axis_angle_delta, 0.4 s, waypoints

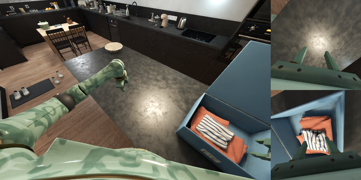R 248 -528 226, 24 -10 -97, -80 55 -25, 59. L 518 170 225, 26 -5 -96, 97 1 26, 60. Base. Head 10 50. Camera 91 14 714, 63 11 -77, 17 -99 0

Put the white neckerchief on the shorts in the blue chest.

right position: -2.7 -2.3 0.0; rotation: -0.10 0.72 -0.68 0.2
left position: 0.0 -0.1 0.0; rotation: -0.94 -0.33 0.04 0.3
base: 0.5 1.4 2.1
